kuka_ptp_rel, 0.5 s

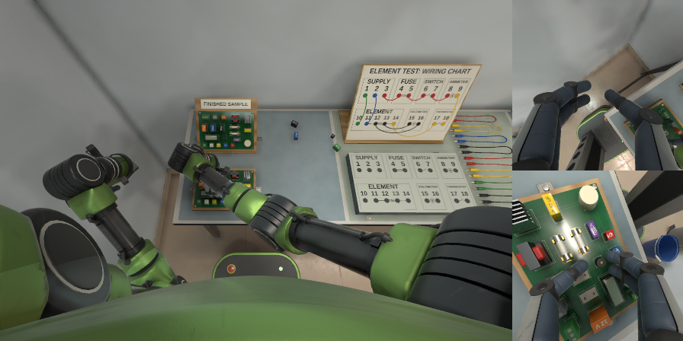R joints -52 29 55 -29 -92 -118, 406 133 7, -37 -26 -89, -90 33 28, 27, tips 0 -22 146, 12 20 146, -12 23 147. L joints 35 -14 142 26 -100 105, 362 401 202, 14 39 -91, 74 -65 -17, 19, tips 0 19 145, 12 -18 147, -12 -18 147. Torso joints 667. Base. Head 0 65. Camera 94 1 851, 42 0 -91, 0 -100 0

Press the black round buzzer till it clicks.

R: PTP_REL {A1 -0.03, A2 -0.90, A3 6.26, A4 -0.23, A5 -4.69, A6 -2.63}
R: GRIP(28.7)
R: SET_index({index_x 0.0, index_y -5.9, index_z -0.5})
R: SET_middle({middle_x 0.0, middle_y -2.8, middle_z 0.0})
L: PTP_REL {A1 -0.11, A2 0.02, A3 -0.04, A4 -0.07, A5 0.03, A6 0.06}
L: GRIP(19.0)
